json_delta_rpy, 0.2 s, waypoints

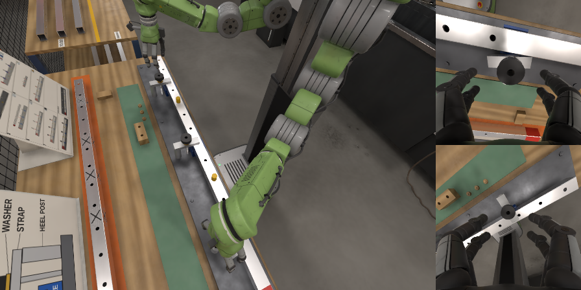R 435 -325 199, 0 0 -100, -50 -86 0, 69, tips 19 -43 147, 18 43 146, -18 43 147, -18 -42 146. L 461 437 103, 0 1 -100, -16 99 1, 109, tips 18 63 147, 18 -62 147, -18 -62 147, -18 63 146. Base. Camera 560 503 752, -29 -48 -83, -91 41 8

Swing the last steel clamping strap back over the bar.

{"right": {"position": {"x": 0.3, "y": -0.1, "z": -0.1}, "rotation": {"roll": 0.1, "pitch": 0.0, "yaw": 0.0}, "thumb": {"thumb_x": -0.3, "thumb_y": 0.2, "thumb_z": 0.0}, "index": {"index_x": 0.0, "index_y": -0.4, "index_z": 0.0}, "middle": {"middle_x": 0.0, "middle_y": 0.4, "middle_z": 0.0}, "ring": {"ring_x": 0.0, "ring_y": -0.4, "ring_z": 0.0}}, "left": {"position": {"x": -5.2, "y": -0.2, "z": -37.8}, "rotation": {"roll": 0.6, "pitch": -0.2, "yaw": 1.0}, "grip": 0.87, "thumb": {"thumb_x": 0.0, "thumb_y": 0.1, "thumb_z": 0.0}, "index": {"index_x": 0.0, "index_y": -0.3, "index_z": -0.1}, "middle": {"middle_x": 0.0, "middle_y": -0.3, "middle_z": -0.1}, "ring": {"ring_x": 0.0, "ring_y": 0.2, "ring_z": 0.4}}, "base": {"forward": 0.0, "left": 0.1, "turn_left": 0.0}}
